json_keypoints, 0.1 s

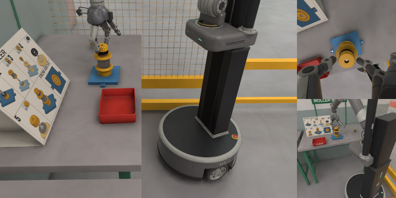R 652 32 1028, 0 1 -100, -65 -76 -1, 61, tips 0 -43 175, 30 124 157, 0 41 178, -30 125 157. Camera 850 1088 1490, -31 -75 -59, -93 37 1
{"arm": {"points": [652.3, 31.2, 1148.3, 678.5, 62.8, 1028.5, 626.1, 1.4, 1028.1], "thumb": [0.0, -43.2, 175.5], "index": [30.3, 124.5, 157.1], "middle": [0.0, 40.8, 178.0], "ring": [-30.3, 124.6, 157.0]}}

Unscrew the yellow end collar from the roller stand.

{"arm": {"points": [651.7, 32.4, 1147.9, 686.0, 46.7, 1028.0, 618.2, 17.4, 1027.8], "thumb": [0.0, -37.2, 175.4], "index": [30.3, 124.6, 157.0], "middle": [0.0, 34.3, 178.0], "ring": [-30.3, 124.5, 157.1]}}
